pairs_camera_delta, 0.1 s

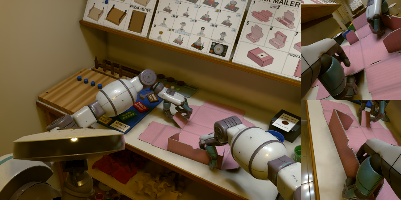R 242 258 1421, 4 89 44, -25 -42 87, 26, tips 25 26 133, 25 90 135, 8 54 93. L 144 90 1616, 30 84 46, -90 8 43, 16, tips 24 -32 133, 26 -84 135, 8 -54 92. Base. Camera 1852, 0 -82 -57

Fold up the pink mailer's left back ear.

R: position x=+1 y=+18 z=+10 rotation rx=-3.3 ry=-0.6 rz=-1.3 grip=-1 thumb thumb_x=-5 thumb_y=+4 thumb_z=-3 index index_x=-1 index_y=+10 index_z=+7 middle middle_x=+0 middle_y=+0 middle_z=-1 | L: position x=+27 y=-9 z=-15 rotation rx=-0.8 ry=+1.5 rz=-2.1 grip=-1 thumb thumb_x=+0 thumb_y=-1 thumb_z=+0 index index_x=+0 index_y=+0 index_z=+0 middle middle_x=+0 middle_y=+0 middle_z=+0 | base forward=+0 left=+0 turn_left=+0.0
